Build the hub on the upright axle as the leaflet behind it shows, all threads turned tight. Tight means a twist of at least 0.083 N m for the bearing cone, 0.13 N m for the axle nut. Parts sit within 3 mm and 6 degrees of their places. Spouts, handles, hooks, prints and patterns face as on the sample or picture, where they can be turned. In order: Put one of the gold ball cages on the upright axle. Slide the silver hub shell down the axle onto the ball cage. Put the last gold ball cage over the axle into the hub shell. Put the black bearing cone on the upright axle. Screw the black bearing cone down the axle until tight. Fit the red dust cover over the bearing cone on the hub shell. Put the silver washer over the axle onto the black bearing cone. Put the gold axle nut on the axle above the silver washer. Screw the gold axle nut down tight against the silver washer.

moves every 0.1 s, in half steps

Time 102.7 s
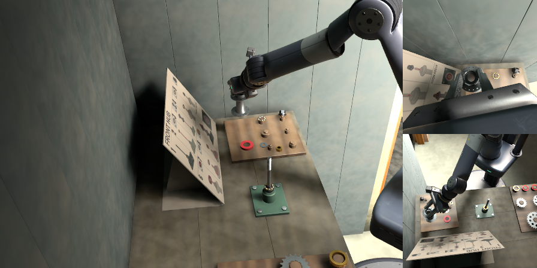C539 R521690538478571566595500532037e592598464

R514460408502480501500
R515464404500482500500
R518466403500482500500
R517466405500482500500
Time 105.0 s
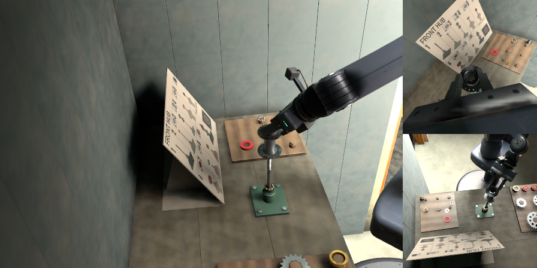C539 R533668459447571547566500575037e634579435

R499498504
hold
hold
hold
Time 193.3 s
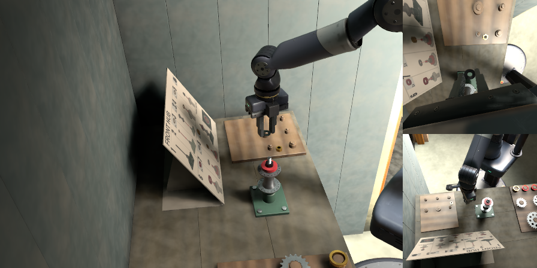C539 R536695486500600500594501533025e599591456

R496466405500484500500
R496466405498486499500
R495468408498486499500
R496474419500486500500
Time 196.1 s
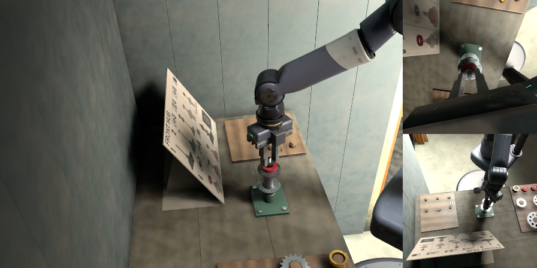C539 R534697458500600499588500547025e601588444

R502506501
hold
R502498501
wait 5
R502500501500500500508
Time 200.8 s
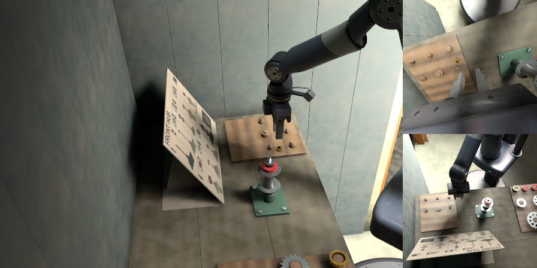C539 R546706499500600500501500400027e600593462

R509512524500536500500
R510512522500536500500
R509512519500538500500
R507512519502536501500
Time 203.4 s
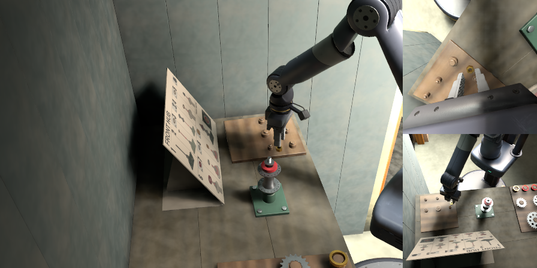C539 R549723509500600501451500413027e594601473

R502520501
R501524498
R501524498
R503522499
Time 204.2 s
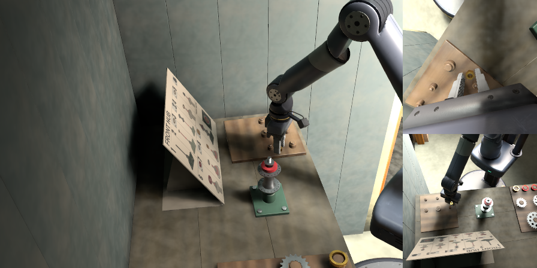C539 R549731509500600501451501413027e590605476

hold
hold
hold
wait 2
R501484498
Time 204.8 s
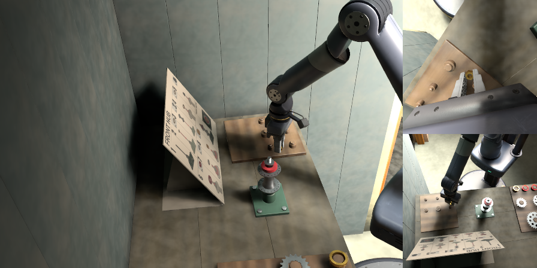C539 R549731510500600501451501413017e590606476

R501468498
R503454499
R503440499
R500420494
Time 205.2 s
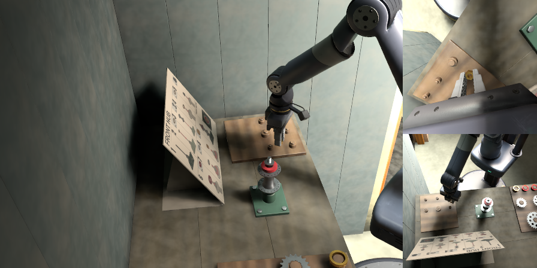C539 R549722509500600501451501413017e594601473

R497408484500498500500
R493420469500492500500
R489442455500482500500
R488460452500472500500
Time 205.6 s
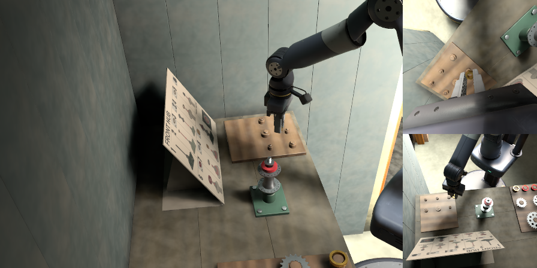C539 R548705503500600501457501410017e601593464

R488468452500466500500
R486472450500464500500
R485474447498466499500
R485474441498466499500
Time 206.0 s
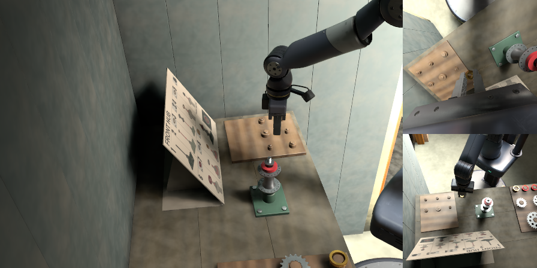C539 R544698492500600501482501402017e603590457

R482474436500464500500
R482474436500464500500
R482472436500464500500
R482472436499464502500
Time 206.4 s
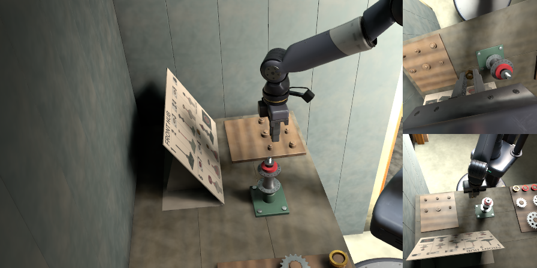C539 R540693477500600501510501401017e605587450

R482474436497464501500
R484474436498466499500
R484476438500466500500
R487484448500470500500
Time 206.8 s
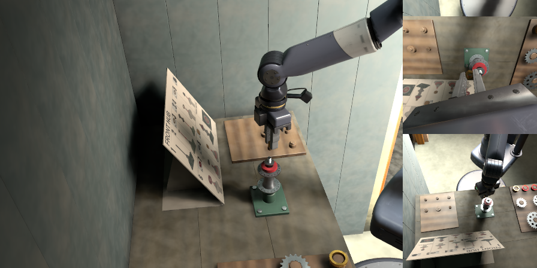C539 R536687463499600501537501407017e607586444

R491494462498476499500
R493510477498486499500
R497522489
R501516496
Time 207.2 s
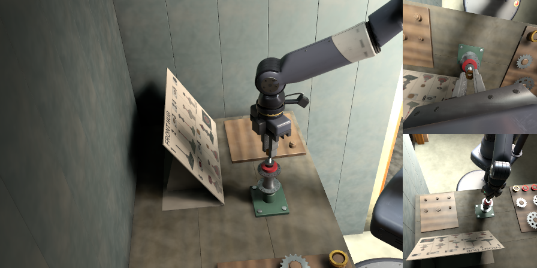C539 R534689457500600500547500412017e605586443

R502504501499500502500
hold
hold
R502500501
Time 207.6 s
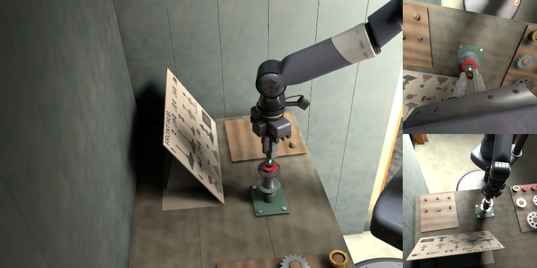C539 R534690457499600500547500412017e605586443

R504504501
R504508501
R504510501
R502510501
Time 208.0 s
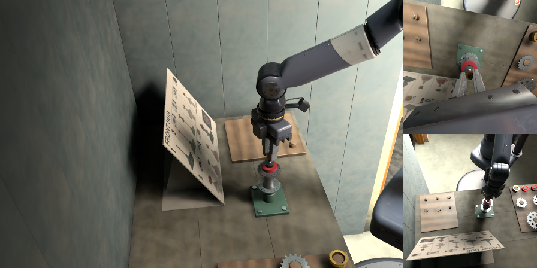C539 R534692457499600500547500412017e604587443

R502508501
R502498501
hold
hold
hold
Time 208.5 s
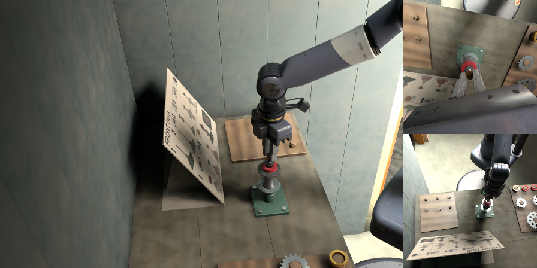C539 R534692457499600500547500412017e604587443

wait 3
R500502500
R500506500
R502508501
R504508501
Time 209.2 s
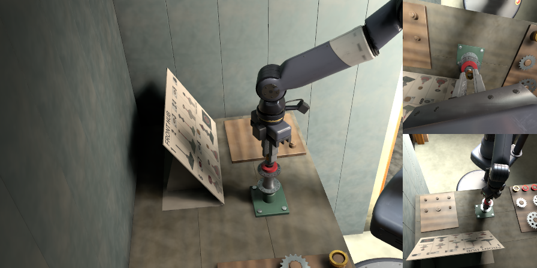C539 R534693457499600500547500412017e603587443

R504508501
R502510501
R502510501
R504508499
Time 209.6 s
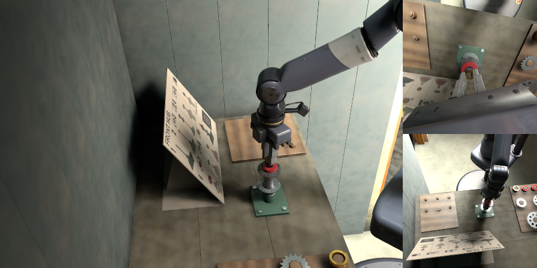C539 R534695457499600500547500412017e603587443

hold
R502498501500500500500
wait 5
R504500499500544500500
R504500499500588500500
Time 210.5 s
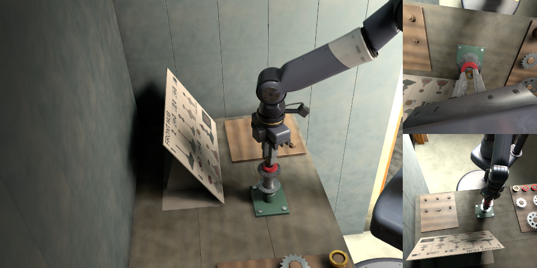C539 R534695457499600500535501406017e603587443

R504500499500604500500
R504500499500606500500
R504500499498602499500
R504500499498606499500
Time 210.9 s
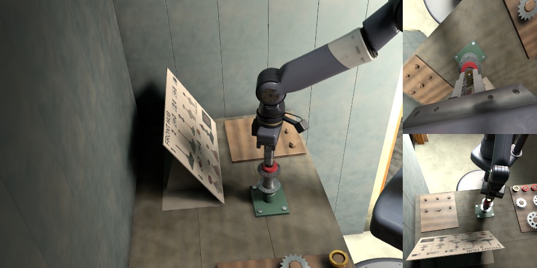C539 R534695458499600501458501409017e602588443

R504500499500606500500
R504500499500604500500
R504500499498606499500
R504500499499606502500
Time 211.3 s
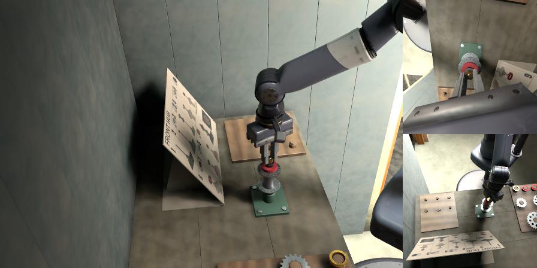C539 R534695458501600501405501467017e602588443

R504500499499604502500
R504500499498606499500
R504500499498606499500
R504500499499604502500
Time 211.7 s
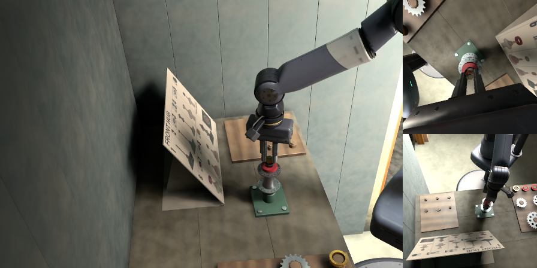C539 R534695458501600501410501544017e602588443

R504500499500606500500
R504500499500606500500
R504500499499606502500
R504500499499596502500
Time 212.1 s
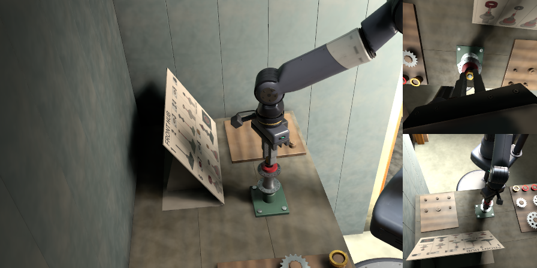C539 R534695457501600500470500595017e602588444

R504500499500560500500
R504500499498522499500
hold
R504500501500500500500
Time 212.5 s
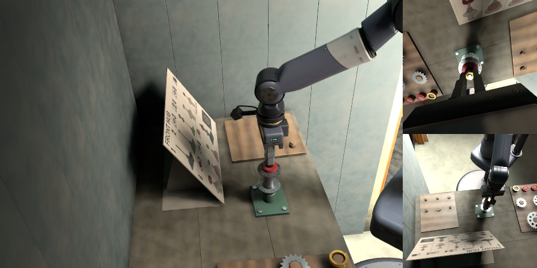C539 R534695457500600500497500600017e602588444

hold
hold
R504500499500498500510
R504500499500498500508
hold
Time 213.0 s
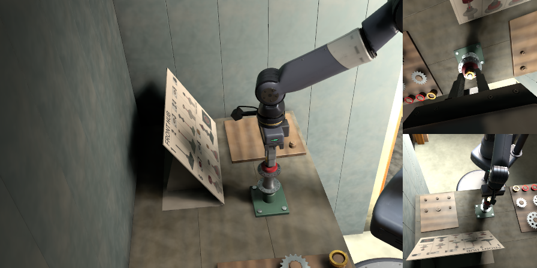C539 R534695457501600500496500600027e602588444

hold
R499498502500492500500
R501498503500456500500
R502498501500416500500
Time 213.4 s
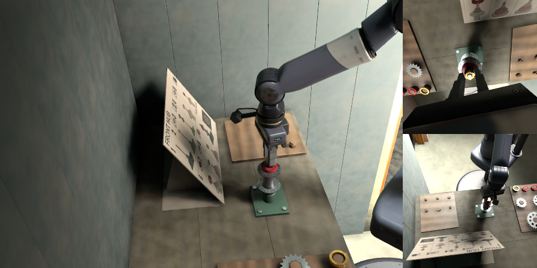C539 R534695458501600500473500596025e602588444

R502498501500400500500
R502498501500396500500
R502498501500394500500
R502498501501396498500
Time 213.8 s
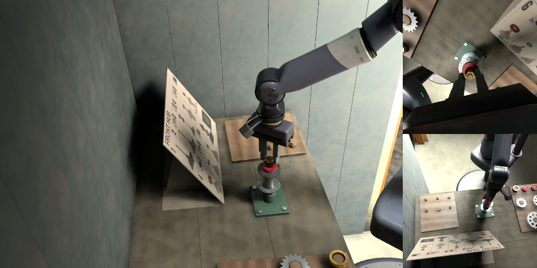C539 R534695457501600500412500548025e602588443

R502500501501394498500
R502500501500394500500
R502498501500394500500
R502498501500396500500
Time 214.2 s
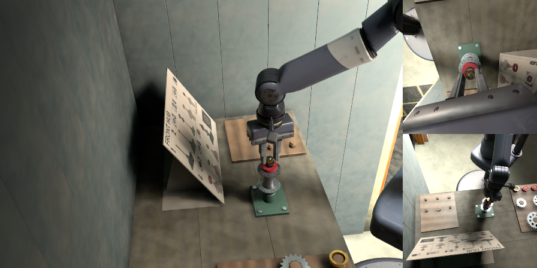C539 R534695457500600501405501470025e602588443

R502498501500394500500
R502498501500394500500
R502500501500394500500
R502500501500394500500
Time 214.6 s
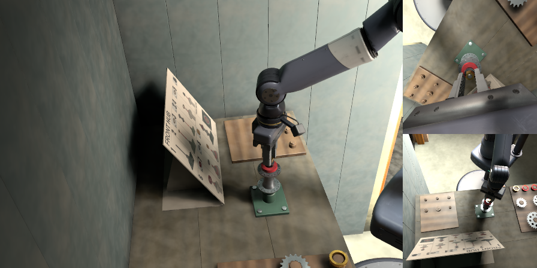C539 R534695457499600501457500410025e602588443

R502498501500396500500
R502498501500396500500
R502498501500394500500
R502500501501394498500
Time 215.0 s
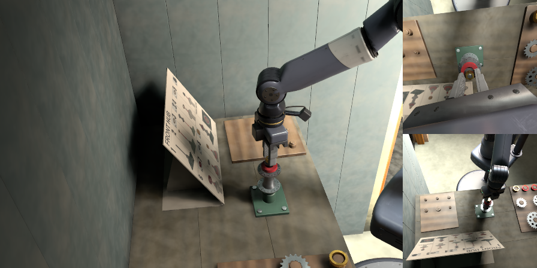C539 R534695457499600500535500406025e603587443

R502500501500394500500
R502498501500396500500
R502498501502394501500
R502498501502396501500
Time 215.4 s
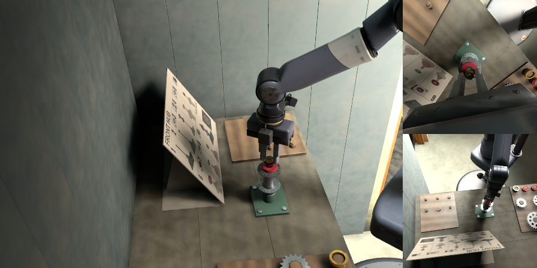C539 R534695457499600500592501460025e602588444

R502498501500396500500
R502498501500394500500
R502500501500394500500
R502498501500400500500
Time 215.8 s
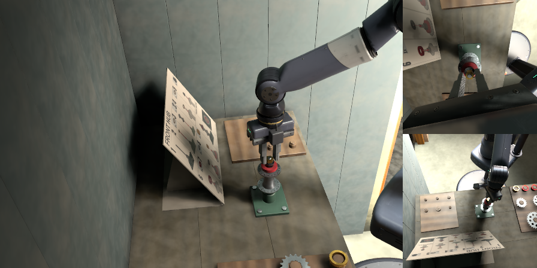C539 R534695457500600499593501537025e602588444

R502498501500438500500
R502498501500478500500
hold
R502500501500500500488
hold
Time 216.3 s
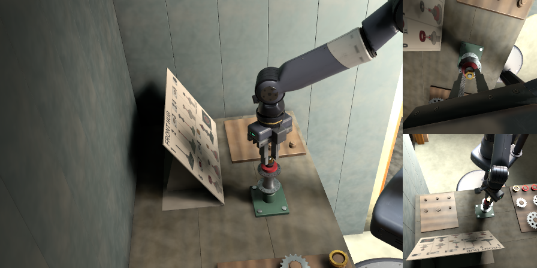C539 R534695457500600499584500554025e602588444

hold
hold
hold
hold
hold
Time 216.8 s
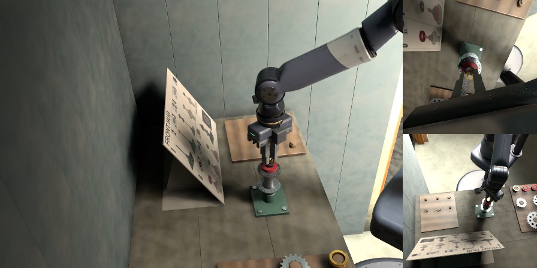C539 R534695457500600499584500554017e602588444

hold
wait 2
R504498501500546500500
R502498501500590500500
R502498501500606500500
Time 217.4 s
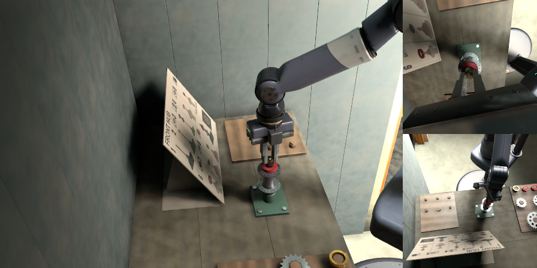C539 R534695457500600499599500513017e602588444

R504498501500604500500
R504498501499606502500
R504498501500604500500
R504498501500606500500
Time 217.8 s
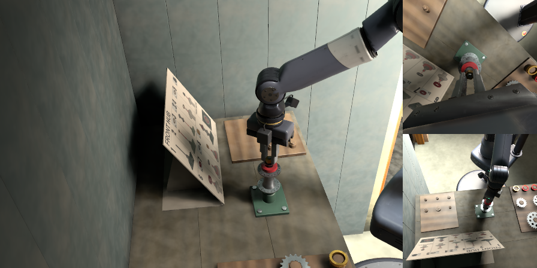C539 R534695457499600500578500437017e602588444

R504498501500606500500
R504498501500604500500
R504498501500606500500
R504498501500606500500
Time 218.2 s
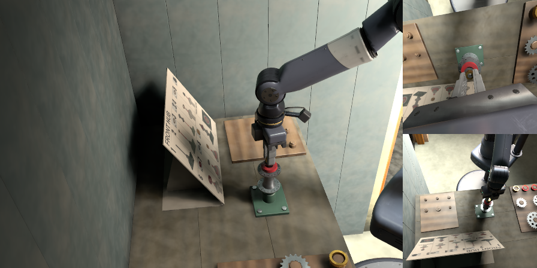C539 R534695457500600501509501400017e602588443

R504498501500606500500
R504498501499606502500
R504498501499606502500
R504498501500606500500
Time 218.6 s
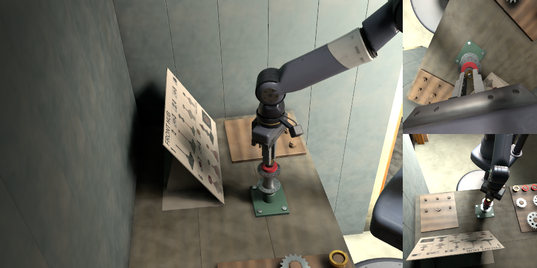C539 R534695458500600501434501425017e602588443

R504498501500606500500
R504498499500604500500
R504498499500604500500
R504498499499606502500
